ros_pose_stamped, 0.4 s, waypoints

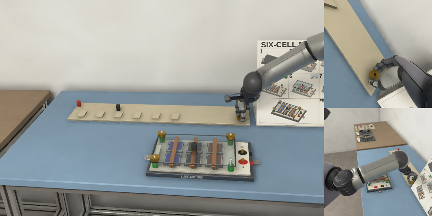R 597 -303 22, 1 -1 -100, 77 -63 2, 21, tips 13 23 104, 20 57 105, 5 56 105, -8 34 49. Base. Camera -166 706 694, 68 -57 -45, -66 -75 -5
pose: {position: {x: 0.5968, y: -0.3030, z: 0.0217}, orientation: {x: 0.904, y: 0.428, z: 0.004, w: 0.009}}
gripper: {position: 0.0209}
thumb: {thumb_x: 0.0127, thumb_y: 0.0230, thumb_z: 0.1040}
index: {index_x: 0.0199, index_y: 0.0568, index_z: 0.1050}
middle: {middle_x: 0.0053, middle_y: 0.0561, middle_z: 0.1049}
ring: {ring_x: -0.0081, ring_y: 0.0340, ring_z: 0.0491}
base: {forward: 0.0000, left: 0.0000, turn_left: 0.000}

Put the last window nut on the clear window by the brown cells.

pose: {position: {x: 0.5841, y: -0.2837, z: 0.0914}, orientation: {x: 0.891, y: 0.454, z: 0.004, w: 0.008}}
gripper: {position: 0.0059}
thumb: {thumb_x: 0.0137, thumb_y: 0.0320, thumb_z: 0.1019}
index: {index_x: 0.0194, index_y: 0.0526, index_z: 0.1040}
middle: {middle_x: 0.0053, middle_y: 0.0521, middle_z: 0.1029}
ring: {ring_x: -0.0081, ring_y: 0.0350, ring_z: 0.0474}
